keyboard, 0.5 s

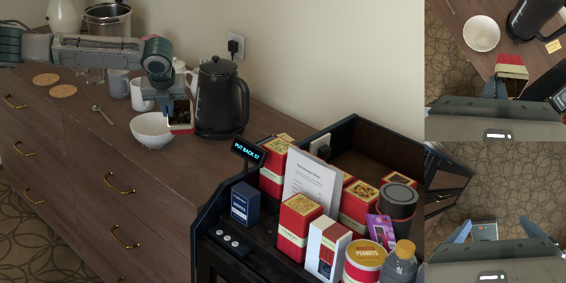R 100 652 367, 0 100 0, -6 0 -100, 110. L -113 729 1333, 6 92 38, 100 -7 1, 4. Camera 1736, 0 53 85, 100 -1 0

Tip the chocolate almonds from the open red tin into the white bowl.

L> a20 f12 w82 i10 e6 j2 x4
